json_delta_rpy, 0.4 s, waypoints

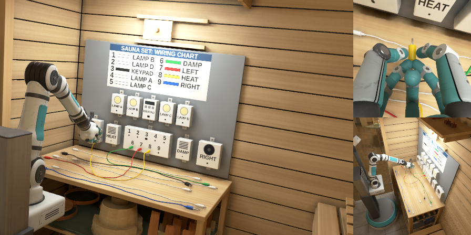R 675 125 111, 74 8 -67, -39 -75 -53, 18, tips 0 -24 147, 24 -8 147, 5 4 145, 13 -17 93, -5 -4 145. Base. Camera -893 -927 609, 92 35 -17, 37 -92 11

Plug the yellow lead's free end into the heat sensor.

{"arm": {"position": {"x": 53.5, "y": -15.0, "z": -10.0}, "rotation": {"roll": 5.0, "pitch": 6.9, "yaw": -11.4}, "thumb": {"thumb_x": 0.0, "thumb_y": -1.0, "thumb_z": 0.8}, "index": {"index_x": 0.2, "index_y": 0.2, "index_z": 0.3}, "middle": {"middle_x": -8.5, "middle_y": -7.9, "middle_z": -7.5}, "ring": {"ring_x": 0.0, "ring_y": 0.0, "ring_z": 0.4}, "little": {"little_x": 8.7, "little_y": 5.3, "little_z": -6.5}}, "base": {"forward": 0.1, "left": 0.2, "turn_left": 0.0}}
